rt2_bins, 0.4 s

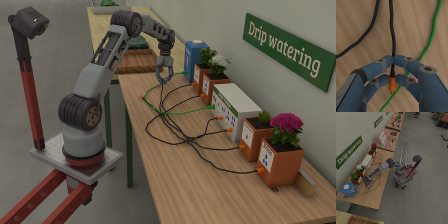R 977 34 55, -3 -1 -100, -43 90 0, 0, tips 18 -4 147, 18 9 148, -18 13 145, -18 -12 146. Base. Camera -491 -859 777, 76 45 -47, 52 -85 4

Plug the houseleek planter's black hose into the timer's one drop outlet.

0 91 79 158 129 125 83 255 128 128 128 128 128 128 128 128 128 128 128 128 128 128 128
